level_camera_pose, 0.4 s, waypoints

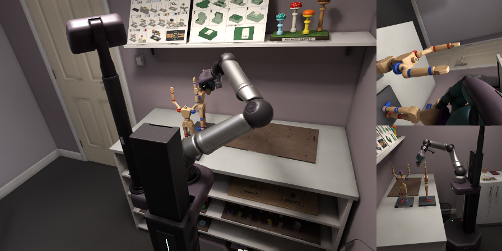R 54 487 1213, 13 82 56, -96 -4 28, 14, tips 15 26 124, 15 66 126, 7 45 63, -10 43 56, -22 42 51. Base. Camera 859, -5 50 87, 99 10 0
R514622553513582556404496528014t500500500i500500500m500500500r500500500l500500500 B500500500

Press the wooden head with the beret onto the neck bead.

R488614552505582557400499510000t501517495i503482495
